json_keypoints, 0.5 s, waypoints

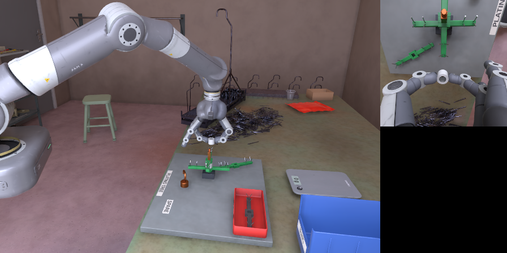R 708 256 106, 0 0 -100, -92 38 -1, 20, tips 0 -25 158, 30 101 174, 0 18 160, -30 100 174. Base. Camera 384 -762 574, 22 91 -36, 97 -23 1
{"arm": {"points": [707.6, 256.1, 225.9, 726.7, 247.9, 106.0, 689.6, 263.2, 105.8], "thumb": [0.0, -25.0, 157.5], "index": [30.3, 100.6, 173.7], "middle": [0.0, 18.5, 159.9], "ring": [-30.3, 100.5, 174.0]}, "base": [0.0, 0.0, 0.000]}

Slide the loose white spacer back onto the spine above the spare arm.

{"arm": {"points": [669.0, 183.0, 275.1, 681.1, 177.5, 155.1, 657.4, 187.3, 155.0], "thumb": [0.0, -20.4, 155.7], "index": [30.3, 95.6, 175.7], "middle": [0.0, 10.9, 156.7], "ring": [-30.3, 94.8, 176.1]}}
